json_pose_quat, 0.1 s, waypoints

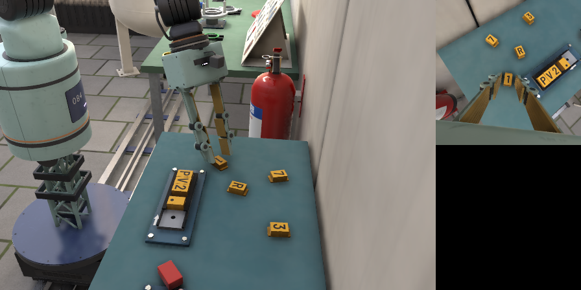R 663 -371 44, 28 -27 -92, -70 -72 0, 42. Base. Camera 756 -1130 562, -10 83 -55, 99 12 0
{"arm": {"position": [0.663, -0.371, 0.044], "rotation": [0.075, 0.908, -0.369, 0.182], "gripper": 0.042}, "base": [0.000, 0.000, 0.000]}

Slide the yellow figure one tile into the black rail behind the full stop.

{"arm": {"position": [0.666, -0.373, 0.035], "rotation": [0.075, 0.910, -0.365, 0.184]}}
